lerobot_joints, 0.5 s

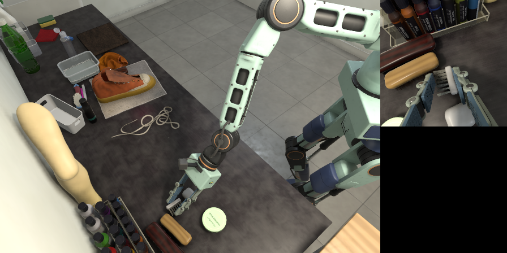R joints -1 73 37 92 -149 19 -72, 620 362 796, 49 44 -75, 67 -74 0, 36. Torso joints 412. Camera 503 661 1606, 11 -60 -79, -99 -14 -4
{"j1.pos": -1.0, "j2.pos": 72.5, "j3.pos": 36.7, "j4.pos": 92.1, "j5.pos": -149.3, "j6.pos": 19.4, "j7.pos": -72.0, "grip.pos": 26, "t1.pos": 411.9}

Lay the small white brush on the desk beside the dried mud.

{"j1.pos": -0.1, "j2.pos": 71.3, "j3.pos": 36.8, "j4.pos": 93.4, "j5.pos": -149.2, "j6.pos": 19.3, "j7.pos": -71.9, "grip.pos": 23, "t1.pos": 411.9}
